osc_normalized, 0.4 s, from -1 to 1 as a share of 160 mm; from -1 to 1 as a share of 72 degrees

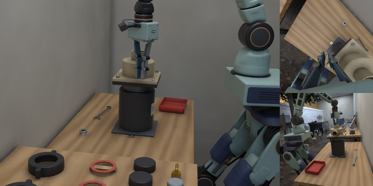R 452 79 267, -1 -1 -100, 71 -71 0, 12. Camera 507 1360 571, -4 -96 -28, -100 3 4

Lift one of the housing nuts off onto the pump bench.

[0.265, 0.315, -0.312, -0.001, -0.002, -0.215, 1.00]
